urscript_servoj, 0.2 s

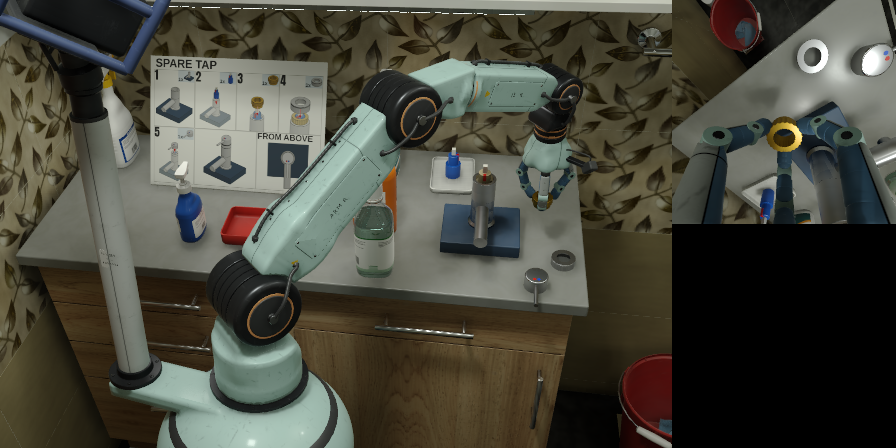R joints 39 41 62 7 68 -165, 488 -394 105, 4 -2 -100, -56 83 -4, 33, tips 0 -24 147, 22 12 147, -21 13 146. Torso joints 236. Camera -781 -447 1069, 72 28 -64, 32 -94 -6
servoj([0.6775, 0.7155, 1.0736, 0.1190, 1.1834, -2.8793])
rq_move(196)
set_thumb([0.000, -0.024, 0.147])
set_index([0.022, 0.012, 0.147])
set_middle([-0.021, 0.013, 0.146])
set_torso([0.236])

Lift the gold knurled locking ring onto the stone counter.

servoj([0.6925, 0.8415, 0.9553, 0.1159, 1.1991, -2.8495])
rq_move(223)
set_thumb([0.000, -0.002, 0.136])
set_index([-0.005, -0.003, 0.130])
set_middle([0.003, -0.004, 0.131])
